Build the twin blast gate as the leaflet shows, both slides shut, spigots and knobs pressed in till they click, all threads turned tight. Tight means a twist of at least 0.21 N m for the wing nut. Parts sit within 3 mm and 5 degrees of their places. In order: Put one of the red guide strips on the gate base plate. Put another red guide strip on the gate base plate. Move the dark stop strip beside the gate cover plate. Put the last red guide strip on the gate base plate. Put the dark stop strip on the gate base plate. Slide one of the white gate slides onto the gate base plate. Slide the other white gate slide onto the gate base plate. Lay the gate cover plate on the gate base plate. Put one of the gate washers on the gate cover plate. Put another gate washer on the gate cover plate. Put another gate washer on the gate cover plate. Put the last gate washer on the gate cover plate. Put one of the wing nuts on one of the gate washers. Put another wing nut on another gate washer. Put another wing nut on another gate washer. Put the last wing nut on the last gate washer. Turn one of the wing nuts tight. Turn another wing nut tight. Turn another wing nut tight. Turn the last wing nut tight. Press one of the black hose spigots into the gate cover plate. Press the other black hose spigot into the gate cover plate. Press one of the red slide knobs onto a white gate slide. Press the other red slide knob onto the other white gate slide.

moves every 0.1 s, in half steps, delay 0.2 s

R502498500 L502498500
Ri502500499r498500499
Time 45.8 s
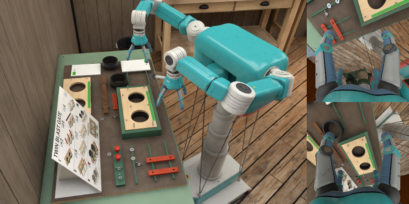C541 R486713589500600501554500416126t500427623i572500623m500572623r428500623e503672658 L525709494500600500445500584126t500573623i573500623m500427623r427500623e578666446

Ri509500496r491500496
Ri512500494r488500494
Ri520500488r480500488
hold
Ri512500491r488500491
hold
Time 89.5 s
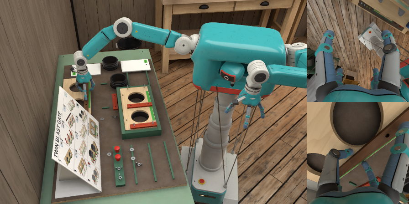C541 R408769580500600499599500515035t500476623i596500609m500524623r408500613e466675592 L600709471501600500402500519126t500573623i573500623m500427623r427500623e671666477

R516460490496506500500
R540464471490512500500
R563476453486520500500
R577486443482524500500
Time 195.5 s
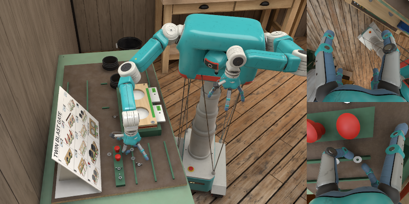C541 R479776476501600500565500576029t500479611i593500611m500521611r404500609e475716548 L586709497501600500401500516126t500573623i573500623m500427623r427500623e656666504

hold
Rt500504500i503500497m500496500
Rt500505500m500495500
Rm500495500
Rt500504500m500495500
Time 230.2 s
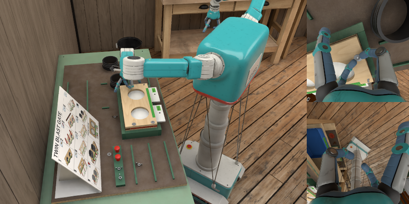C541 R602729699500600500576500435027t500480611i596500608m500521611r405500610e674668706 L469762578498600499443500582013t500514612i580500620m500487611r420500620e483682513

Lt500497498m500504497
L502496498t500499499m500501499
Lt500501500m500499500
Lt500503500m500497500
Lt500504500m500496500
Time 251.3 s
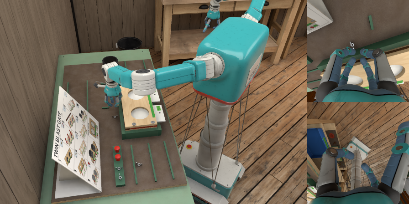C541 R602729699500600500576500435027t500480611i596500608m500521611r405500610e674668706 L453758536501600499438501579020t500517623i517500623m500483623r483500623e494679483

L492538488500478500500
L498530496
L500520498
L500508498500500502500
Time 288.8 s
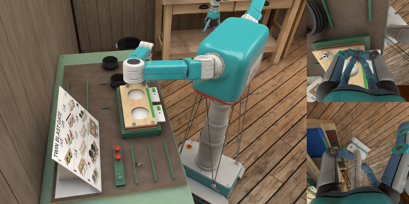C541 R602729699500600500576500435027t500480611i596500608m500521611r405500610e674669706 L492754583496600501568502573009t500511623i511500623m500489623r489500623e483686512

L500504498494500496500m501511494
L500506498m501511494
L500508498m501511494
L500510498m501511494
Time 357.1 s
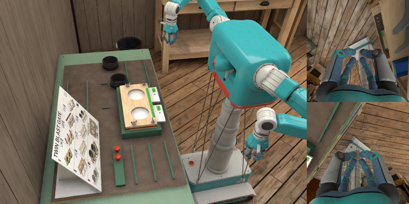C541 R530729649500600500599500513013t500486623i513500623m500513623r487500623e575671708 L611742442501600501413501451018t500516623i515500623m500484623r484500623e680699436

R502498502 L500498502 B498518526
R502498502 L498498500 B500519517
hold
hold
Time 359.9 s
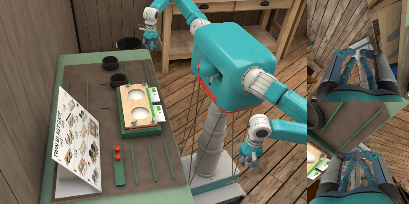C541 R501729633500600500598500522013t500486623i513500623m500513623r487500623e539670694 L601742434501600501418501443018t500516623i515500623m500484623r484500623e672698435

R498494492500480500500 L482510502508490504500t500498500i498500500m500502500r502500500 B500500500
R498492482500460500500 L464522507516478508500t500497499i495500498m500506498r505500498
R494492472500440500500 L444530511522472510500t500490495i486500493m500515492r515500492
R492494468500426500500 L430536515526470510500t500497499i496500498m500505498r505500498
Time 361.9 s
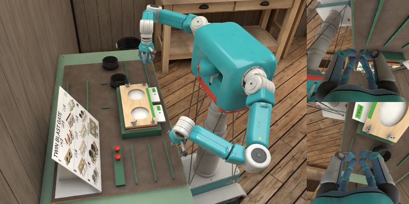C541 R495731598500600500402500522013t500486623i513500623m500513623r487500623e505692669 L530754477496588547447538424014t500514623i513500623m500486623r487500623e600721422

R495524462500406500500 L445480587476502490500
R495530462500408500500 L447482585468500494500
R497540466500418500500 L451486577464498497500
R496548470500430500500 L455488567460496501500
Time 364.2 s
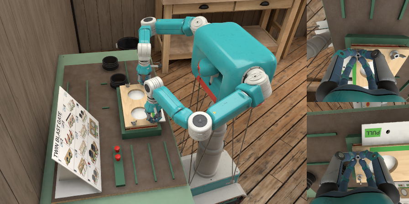C541 R492756584500600499431499428013t500486623i514500623m500513623r487500623e499707655 L505757508501600500438501422014t500514623i513500623m500486623r486500623e551710453

R502498500500612500500 L502496500500608500500
R502498500498612500500i499500500 L502498502500608500500r501500500
R502498502500612500500 L502498502502606500500
R502498502500614500500 L502496500502608500500
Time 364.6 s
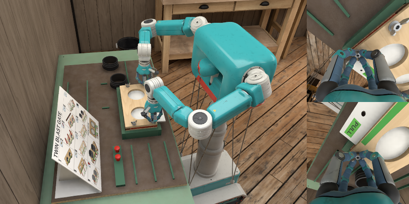C541 R492756583500600499400500501013t500486623i514500623m500513623r486500623e500710655 L505757508501600499401501487014t500514623i514500623m500486623r486500623e550706452

R502498500500612500500 L500498500500606500500
R502498500500612500500i499500499r501500499 L500498502500606500500i499500500
R502498502498612500500e500496500 L500498502500606500500
R502498502498614500500 L502496502502608500500
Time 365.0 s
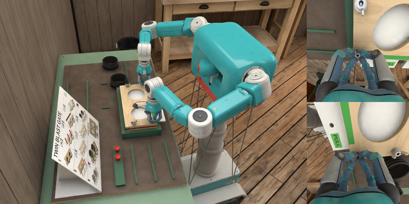C541 R492756584500600499433500574013t500486623i514500624m500513623r486500623e500713655 L505757508501600499421501561014t500514623i514500623m500486623r486500623e550703452

R500498500500612500500 L502498502502606500500i499500500
R502498500500612498500i498500499e502510498 L502498502502608500500
R502498502500612500500e498490502 L502498502500608500500
R502498502500612500500r502500500 L502498502500608500500
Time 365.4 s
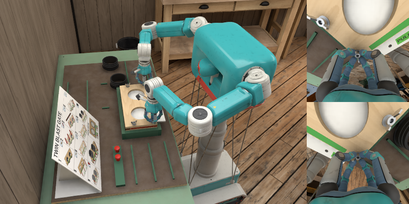C541 R492756583500600499509501600013t500486623i514500623m500513623r486500623e501713655 L505757508501600499487501599014t500514623i514500623m500486623r486500623e550701452

R502496500500612500500 L502498502500606500500i499500500
R502498500500612500500e502510500 L502498502502606500500
R502498500500614500500i498500500e498492504 L502496502502608500500
R502496502500612500500 L502496502500606500500
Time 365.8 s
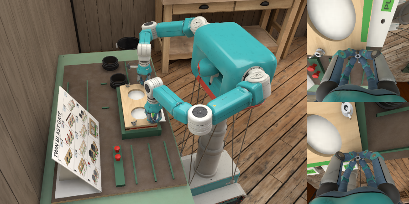C541 R492756584500600499579500561013t500486623i514500623m500513623r486500623e501714655 L505757508501600499561500579014t500514623i513500623m500486623r486500623e549699452

R502498502500610500500 L502498500500606500500r501500499
R502498500500612500500e502508500 L502498500500606500500
R502498500500612500500e496486502 L502498500500606500500
R502494500500602500500r502500499 L502494500500596500500i500500499
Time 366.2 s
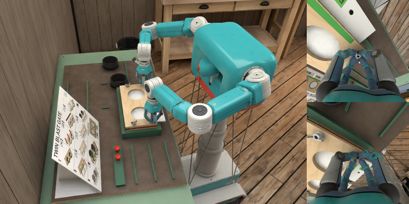C541 R492756584500600499599500483013t500486623i513500623m500513623r486500624e501714655 L505757508501600500599499512014t500514623i513500623m500486623r486500624e549697452

R502478500498552500500 L502478500500548500500r502500499
R500464502500490500500 L502462502500488500500
R500470502500438500500 L502470502500438500500
R502488500500406500500i500500499 L502488500500406500500
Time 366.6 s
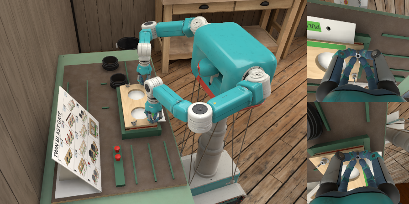C541 R492755584500600499568499427013t500486623i513500624m500513623r486500624e500712655 L505756508501600499589499454014t500514623i514500623m500486623r486500623e549695451

R502496500500392500500i501500500r499500500 L500498500500392500500i500500501r500500501
R502496500500390500500 L500498500498390500500
R502498500500392502500 L502498500498392500500e500514502
R502498502500390502500 L502496502500392500500
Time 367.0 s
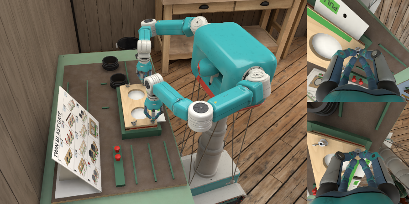C541 R492751584500600499598500479013t500486623i512500623m500513623r488500623e499708655 L505752508501600500599499512014t500514623i513500623m500486623r487500623e549694451

R502496500500390500500 L502498500500390500500
R502496500500390500500 L502498500498390500500
R502498502500392500500 L502498500498390500500
R500498502500390502500 L502496500500390502500
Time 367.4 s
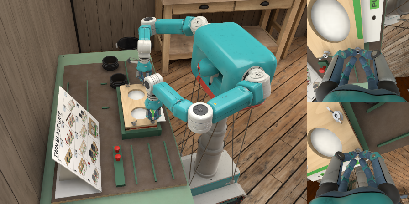C541 R492751584500600499583500557013t500486623i513500623m500513623r487500623e499706655 L505752508501600500560499580014t500514623i513500624m500486623r487500624e549696451

R500498500500390502500 L502496500500390502500
R502498500500390500500 L502496500500392500500
R502498500500390500500 L502498502498390500500
R502496500500390500500 L502498502498390500500
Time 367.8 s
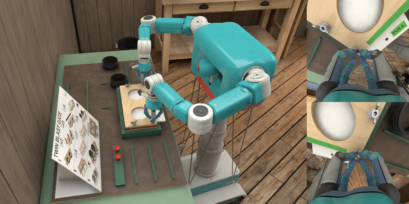C541 R492751584500600499516501599013t500486623i513500623m500513623r487500623e498704655 L505752508501600500483500599014t500514623i513500624m500486623r487500624e549698451

R502496500500390502500 L502498500500390500500
R502496500500390502500 L502496500500390500500
R502498502500392500500 L502496500498390500500
R502498502500390500500 L502498502498390500500
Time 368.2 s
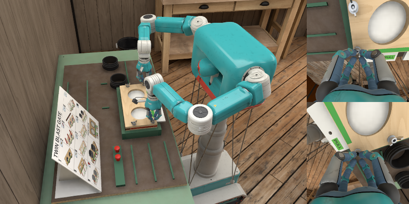C541 R492751583500600499439501579013t500486623i513500623m500513623r487500623e498702656 L505752508501600500417501555014t500514623i513500624m500486623r487500624e550699451

R502498500500390500500 L502498502500392500500
R502496500502390500500 L502498500500390500500
R500496500502392502500 L502496500500390500500
R500498500500390502500 L500498500498390500500
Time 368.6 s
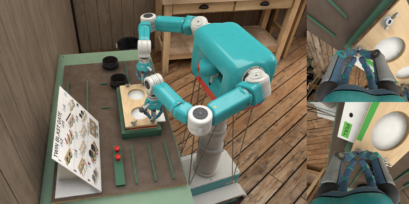C541 R492751584500600499401500511013t500486623i513500623m500513623r487500623e498700656 L505752508501600500402501478014t500514623i513500624m500486623r487500624e550701452

R502498502500390500500 L502498502498390500500
R502498502500398500500 L502498502500398500500
R502498500500434500500 L502496500500434500500
R502496500500476500500
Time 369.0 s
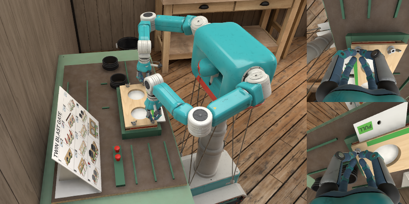C541 R492751584500600499423499436013t500486623i513500623m500513623r487500623e498699656 L505752508501600499449500414014t500514623i513500624m500486623r487500624e550703452

R502496500
hold
R502500500 L502500500
R502516500500502500500 L502516500500506500500
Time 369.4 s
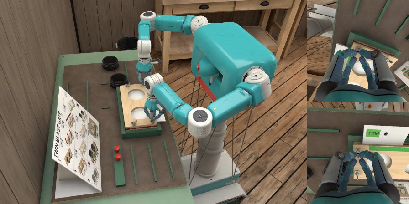C541 R492751584500600499445499417013t500486623i513500623m500513623r487500623e498698656 L505752508501600500475500403014t500514623i513500624m500486623r487500624e550703452

R502532500500512500500 L502532500500518500500
R502526500500550500500 L502524502500554500500
R502508500500590500500 L502506502500590500500
R502498502500608500500 L502498500502608502500
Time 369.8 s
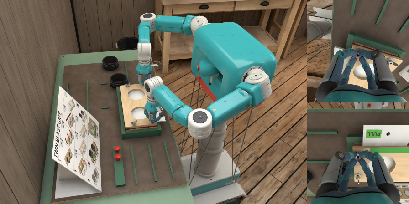C541 R492756584500600499438499421013t500486623i513500623m500513623r487500623e498700656 L505757508502600499465500406014t500514623i513500624m500486623r487500624e550705452

R502498502500610500500 L500498502502610500500
R502498500500612500500 L500498502500610500500
R502498500498612500500 L502498502500612500500t500499500m500501500
R502498502498612500500 L502498502502612500500
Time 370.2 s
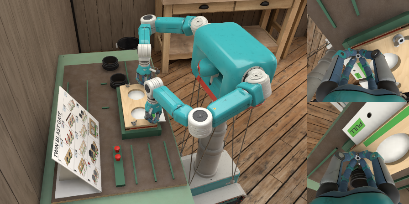C541 R492756583500600500401500488014t500486623i513500623m500514623r487500623e498703655 L505757508501600499409501458015t500514623i513500624m500486623r487500624e550703452

R502498502500610500500t500501500 L502498502502612500500t500499499
R502498500500612500500 L502498502502612500500t500499499m500501499
R502498500500614500500 L502496502500612500500
R502498502500614500500 L502496502500612500500
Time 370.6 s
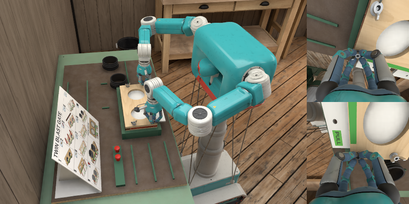C541 R492757584500600499424500564014t500486623i513500623m500514623r487500623e499705656 L505757508501600499408501538014t500514623i513500624m500486624r487500624e550701452

R502498502498612500500 L502498502502612500500
R502498500498612500500 L502498502502614500500
R502498500500610500500t500501499 L502496500502612500500
R502498500500612498500 L502496500500612500500m500502499
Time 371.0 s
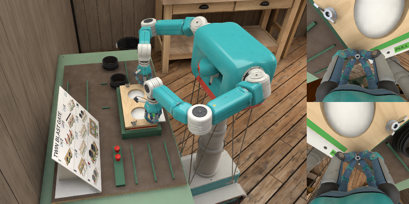C541 R492757584500600499496501600014t500486624i513500623m500514623r487500623e499708655 L505757508501600500465501594014t500513623i513500624m500486623r487500624e549699452

R502498502500614500500m500499499 L502498500500612502500
R502498502500612500500 L502498502502612500500
R502496500500612500500 L502496500502614500500
R502498500500612500500 L502498502500612500500m500503499
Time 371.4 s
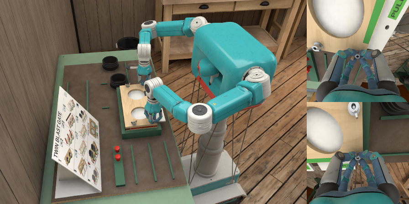C541 R492757584500600499571501570014t500486623i513500623m500513623r487500623e500712655 L505757508501600499546500589014t500513623i513500624m500486623r487500624e549697452

R502498500500614500500e502506500 L502498502500612500500
R502496500500612500500m500499500e498490506 L502496502502612500500t500500501
R502496502500612500500 L502496502502612500500
R502498500500610500500 L502498502500612500500m500503499
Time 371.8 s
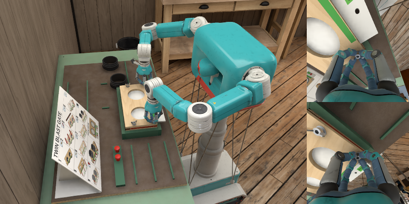C541 R492757584500600499600500495014t500486623i513500623m500514623r487500623e501714654 L505757508501600499597499526014t500513623i513500624m500486623r487500624e549696452

R502494500498600500500e502510498 L502494502500602500500
R502478502500550500500t500502500e496486504 L502478502500548500500t500500499
R502462502500490500500e488456504 L502464502500488500500
R502470500500438500500e490458506 L502470502500438500500t500499499
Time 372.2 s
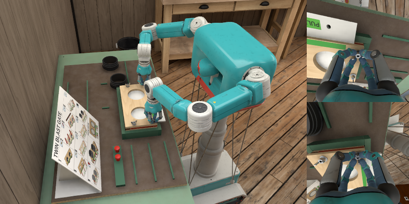C541 R492756584500600499570499429014t500486623i513500623m500514623r487500623e501715654 L505757508501600499589499454014t500514624i513500624m500486623r487500624e549695452

R502488500500406500500t500500499e494474500 L502486500500406500500m500501500
R502496500500392500500t500499500 L502496500500392500500m500499500
R502498500500392500500 L502498500498392500500
R502496502500390502500 L502498500498390500500
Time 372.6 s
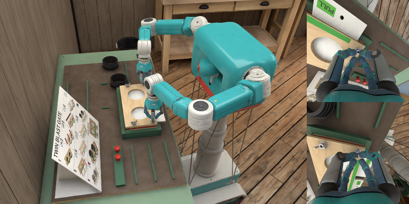C541 R492752584500600499596500471012t500488623i513500623m500513623r487500623e499707655 L505752508501600500600499502011t500513623i513500624m500488623r487500624e549692451

R502498502500390502500 L502498500500392500500
R502498500500390500500 L502498500500390500500m500499501
R500498500500390500500 L502496500498390500500
R500498502500390502500 L502496500498390500500
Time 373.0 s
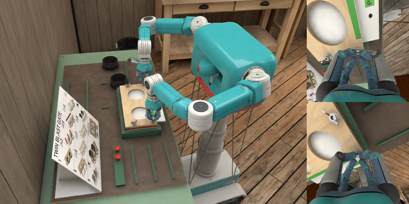C541 R492752584500600499587501549013t500487623i513500623m500513623r487500623e499705655 L505752508501600500568499573012t500513623i513500624m500487622r487500624e549693451

R502496502500390502500 L502498502498390502500
R502496500500390500500 L502498500500390502500
R502498500500388500500 L502498500500388500500
R502498500500390500500 L500496500500390500500
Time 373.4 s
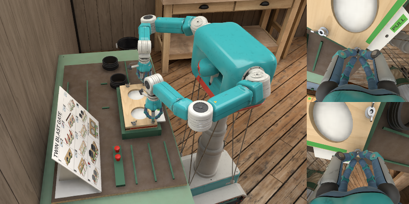C541 R492752584500600499524501597013t500487623i513500623m500513623r487500623e498703656 L505752508501600499494501600013t500513623i513500624m500486623r487500624e549694451

R502496500500390502500 L502498502500390500500
R502496500500390502500 L502498502500388500500
R502498500502390500500 L502498500498390500500
R502498502502390500500 L502496500498392500500
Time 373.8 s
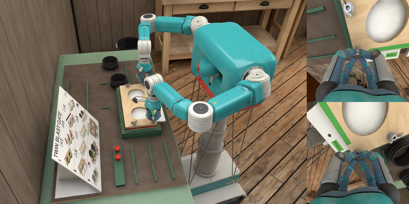C541 R492752584500600499446501584013t500487623i513500623m500513623r487500623e498701656 L505752508501600500423501563013t500513623i513500624m500486623r487500624e549695451

R502498500500390500500 L502496500500390500500
R502496500500390500500 L502496500500390500500
R502496500500390500500 L502498500498390500500
R500498502500390500500 L502498502498390500500e502514500
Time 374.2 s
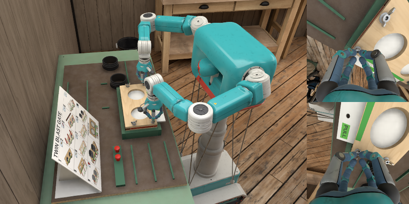C541 R492752584500600499402500519013t500487623i513500623m500513623r487500623e498700656 L505752508501600500401501488013t500513623i513500624m500486623r487500624e549696451

R500498502500390500500 L502498502500390500500
R502498500500390500500 L502498500500390500500
R502496500500398502500 L500496500498398500500
R502496500500436502500 L500496500500436500500
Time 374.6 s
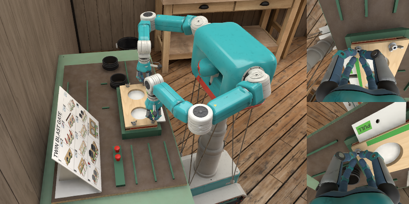C541 R492752584500600499419500442013t500487623i513500623m500513623r487500623e498698656 L505752508501600500440500420013t500513623i513500624m500486623r487500624e549698451

R502498500500476500500 L502498502500476500500
R502498500
hold
R502500502 L502500500
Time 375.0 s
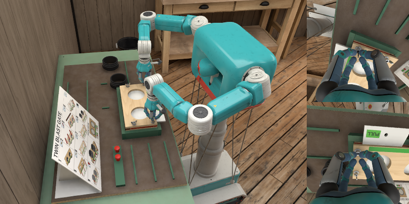C541 R492752583500600499447499415013t500487623i513500623m500513623r487500623e498698656 L505752508501600499476500403013t500513623i513500624m500486623r487500624e550699451

R502516500500506500500 L502516500500504500500
R502532500500518500500 L502530500500516500500
R502524500500554500500 L502524502500552500500
R502508500500590500500 L502508502500590500500r500500499
R502498500500608500500 L502498502502608500500
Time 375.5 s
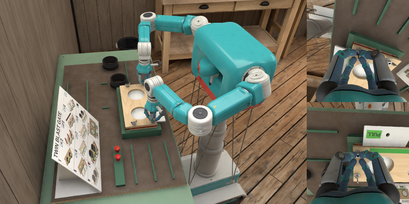C541 R492755584500600499442499418013t500487623i513500623m500513623r487500623e498700656 L505756508501600499471500404013t500513623i513500624m500486623r487500624e550701452

R502498500500612500500 L502498502502610500500
R502498502500612500500 L502498502500612500500t500501500i500500499
R502498502498612500500r501500500 L502498500500614500500
R502498500498612500500 L502496500502612500500
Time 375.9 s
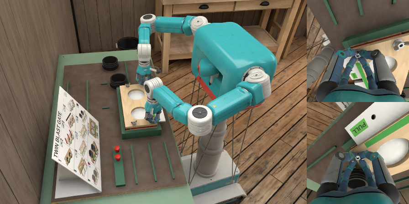C541 R492757583500600500403500478013t500487623i513500623m500513623r486500623e498702655 L505757508501600500415501447013t500513623i514500624m500486623r486500623e549700452

R502498500500612500500 L502496500502610500500
R502498500500612500500 L502498500502612502500t500499500
R502498500500610500500 L500498500500612502500i498500499
R502498500500612500500 L500496502500612500500
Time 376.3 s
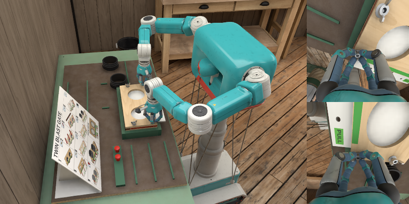C541 R492757584500600499418501557013t500487623i514500623m500513623r486500623e499705656 L505757508502600500404502528014t500514623i515500623m500486623r487500623e549698452

R502498502500612500500 L500496502500612500500
R502498502500612500500 L502498502502612500500
R502498500500612500500 L502498502502612500500
R502498502500614500500 L502496502502612500500
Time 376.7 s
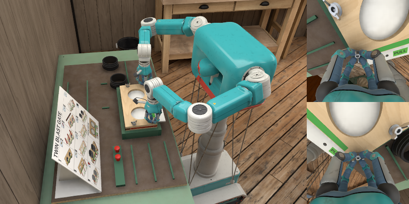C541 R492757584500600499486501599013t500487623i514500623m500513623r486500623e499708655 L505758508501600499455501589013t500513623i514500623m500486623r486500623e549697452

R502498502498614500500 L502496502500614500500i498500500
R502498500498612500500 L502496502500614500500
R502498502500612500500r501500500 L502498504500612500500
R502498502500612500500e502510498 L502498502502612500500
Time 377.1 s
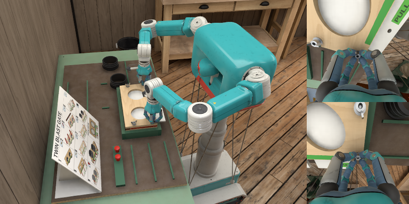C541 R492757583500600499563501577013t500487623i514500623m500513623r486500623e500711655 L505758508501600499535500594013t500513623i514500623m500486623r486500623e549695452

R502498500500612500500 L504498502502612500500r501500500
R502498500500612498500i499500500 L504498500500612500500
R502498500500614498500e500502500 L502498500500614500500
R502498502500612500500e498490502 L502496502500612500500i501500500
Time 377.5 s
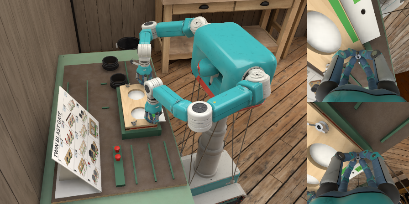C541 R492757584499600499600501506013t500487623i514500623m500513623r486500624e501713655 L505758508501600500593499538013t500513623i513500623m500486623r486500623e549695452

R502494500500602500500 L502494500500602500500
R502478500500550500500 L502478502500550500500r502500500
R502464502500490500500r502500499 L500464502500490500500
R502470502500438502500 L500470500500438500500
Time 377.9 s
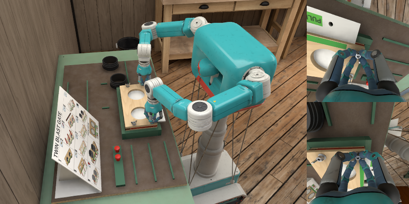C541 R492757584500600499574500432013t500487623i514500624m500513623r486500624e501713655 L505757508501600499591499459013t500513623i513500623m500486623r486500624e549694452

R502488500500406500500r500500499 L502486500500406500500r502500499
R500496500500392500500r499500500 L502496500498392500500r500500499
R500498500500392500500 L502498500498392500500
R502498500500390502500 L502498500500390500500r499500500
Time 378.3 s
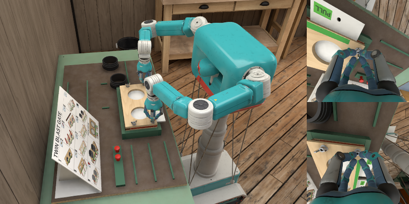C541 R492752584500600499592500462013t500487623i513500623m500513623r488500623e499710655 L505752508501600500600499493013t500513623i514500623m500486623r487500623e549691451

R502498502500388502500 L502498500500388500500
R502496500500390500500 L502498500500390500500
R502496500500390500500 L502498502498392500500
R502498502500390502500 L502496500498390500500
